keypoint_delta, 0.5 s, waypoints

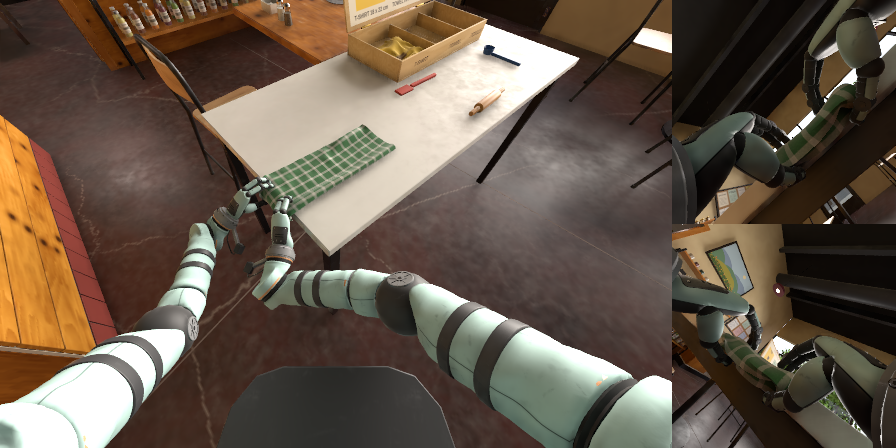R -124 529 374, 9 47 88, 4 -88 47, 36, tips 13 15 104, 18 64 105, 3 64 105. L -179 531 434, 74 27 62, -21 96 -18, 33, tips 13 -16 105, 18 -62 106, 4 -62 105. Base. Head 0 46. Camera 1281, 0 85 53, 100 0 0

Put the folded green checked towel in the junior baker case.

R498495496500486508499513494t500505500i500490500m500490500 L497498498505484504499504498t500500500i500512500m500510500 B500500500
